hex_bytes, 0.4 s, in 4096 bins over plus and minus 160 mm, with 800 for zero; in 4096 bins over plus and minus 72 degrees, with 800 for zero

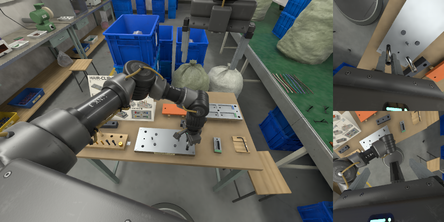R 105 168 315, 0 100 0, 96 0 -29, 110. L 119 642 340, 0 100 0, -27 0 96, 15. Base. Camera 756, 0 76 66, 100 0 0

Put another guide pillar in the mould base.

800800800800800800000803801881800800800FF2800800800
